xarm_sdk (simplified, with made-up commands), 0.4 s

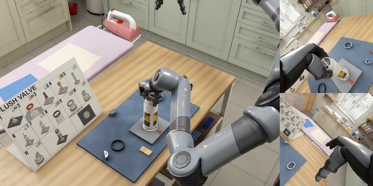R 582 -231 1304, 0 0 -100, 100 0 0, 96, tips 17 -13 122, 29 106 123, 6 107 125, -18 107 121. L 529 64 1046, 2 -1 -100, -86 50 -2, 40, tips 16 -17 123, 26 -73 125, 6 -73 124, -14 -43 57. Base. Camera 143 916 1940, 34 -65 -68, -89 -45 0
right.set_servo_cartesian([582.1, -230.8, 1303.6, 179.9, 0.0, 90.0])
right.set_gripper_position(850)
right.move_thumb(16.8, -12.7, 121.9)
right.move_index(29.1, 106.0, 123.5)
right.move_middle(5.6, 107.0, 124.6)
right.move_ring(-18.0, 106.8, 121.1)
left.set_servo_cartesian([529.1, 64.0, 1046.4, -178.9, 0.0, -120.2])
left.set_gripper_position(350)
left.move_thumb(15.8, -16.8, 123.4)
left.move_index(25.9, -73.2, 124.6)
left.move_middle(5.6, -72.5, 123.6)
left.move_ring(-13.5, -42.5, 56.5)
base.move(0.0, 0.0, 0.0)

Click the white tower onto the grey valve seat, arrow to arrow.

right.set_servo_cartesian([585.8, -230.7, 1302.1, 180.0, 0.0, 90.0])
left.set_servo_cartesian([528.5, 65.1, 1048.1, -180.1, -0.4, -120.1])
left.set_gripper_position(221)
left.move_thumb(18.9, -43.4, 117.4)
left.move_index(25.0, -61.1, 122.1)
left.move_middle(5.6, -60.6, 120.7)
left.move_ring(-13.4, -42.5, 56.7)
